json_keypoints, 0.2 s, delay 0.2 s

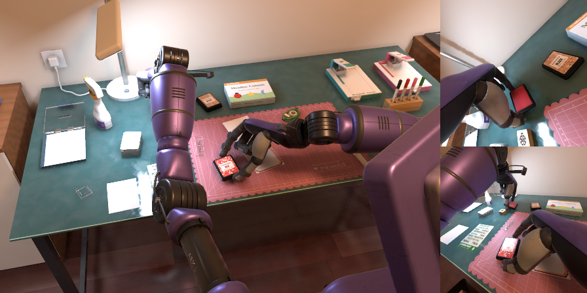R 819 254 32, -10 65 -76, 99 16 1, 60, tips 27 23 218, 26 140 219, 11 79 110, -18 75 98, -38 73 89. L 1160 453 30, -3 19 -98, -99 -15 0, 63, tips 26 -21 218, 26 -141 219, 11 -79 109, -18 -76 98, -39 -73 89. Camera -71 474 967, 72 -15 -68, -21 -98 -1
{"right": {"points": [830.9, 176.9, 122.7, 779.0, 247.9, 31.7, 858.4, 261.1, 32.3], "thumb": [27.1, 23.0, 217.5], "index": [26.0, 140.0, 219.4], "middle": [11.0, 79.3, 109.6], "ring": [-17.7, 75.1, 98.1], "little": [-38.5, 73.2, 88.9]}, "left": {"points": [1163.7, 430.6, 148.2, 1119.2, 447.1, 30.5, 1201.0, 459.7, 30.4], "thumb": [26.3, -21.1, 217.6], "index": [26.2, -141.3, 219.1], "middle": [11.2, -78.7, 109.4], "ring": [-18.0, -75.5, 97.7], "little": [-38.7, -72.9, 88.7]}}

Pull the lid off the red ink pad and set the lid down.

{"right": {"points": [831.0, 176.7, 121.1, 785.2, 248.2, 30.2, 849.8, 259.7, 30.3], "thumb": [28.3, 42.0, 215.5], "index": [27.5, 120.3, 217.6], "middle": [11.0, 79.4, 109.7], "ring": [-18.2, 75.7, 97.7], "little": [-37.6, 73.2, 88.8]}, "left": {"points": [1163.6, 429.6, 146.3, 1126.6, 447.7, 28.6, 1193.4, 457.9, 28.6], "thumb": [27.2, -35.6, 216.6], "index": [27.3, -127.6, 218.1], "middle": [11.2, -77.9, 110.0], "ring": [-18.5, -76.1, 97.3], "little": [-37.7, -72.8, 88.6]}}
